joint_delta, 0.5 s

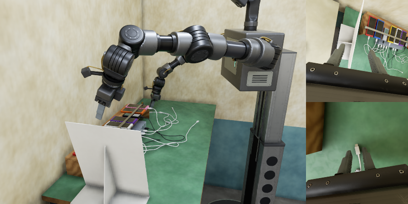R joints 62 56 -98 66 -37 -3 94, 557 -529 45, 30 4 -95, 12 -99 0, 26. L joints 106 32 -142 21 -53 68 91, 711 516 423, 33 -36 -87, -27 -92 28, 60. Torso joints 921. Base. Camera 543 1330 732, 0 -94 -33, -100 0 0

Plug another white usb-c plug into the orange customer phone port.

R492485479477527510505500 L499500500500500500500500 B500500500
